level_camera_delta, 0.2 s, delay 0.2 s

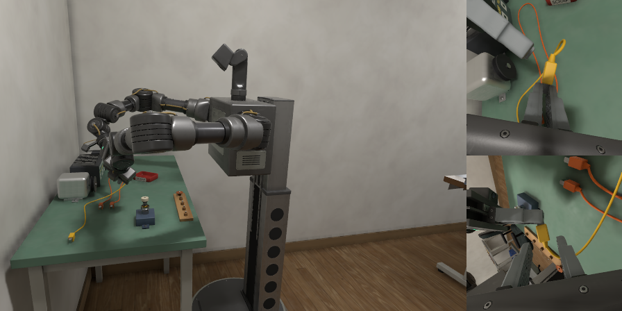R -443 369 1175, 57 65 -51, -45 76 47, 35. L -428 403 1120, -33 66 67, 81 56 -15, 7. Base. Camera 1362, 1 25 97, 100 -5 0

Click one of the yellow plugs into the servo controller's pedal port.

R512512490499500500500 L500500500500500500493 B500500500
